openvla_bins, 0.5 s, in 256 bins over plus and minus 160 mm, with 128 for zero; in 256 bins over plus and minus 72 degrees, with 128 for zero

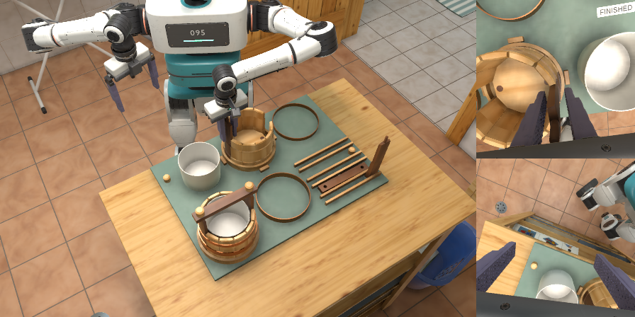R -316 -200 1388, 3 58 81, 71 -58 39, 128. L -32 -79 1455, 3 58 81, -86 43 -28, 30. Base. Camera 1282, -2 -58 -81

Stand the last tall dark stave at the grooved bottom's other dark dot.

128 128 128 128 128 128 255 128 118 113 128 128 128 60 128 128 128
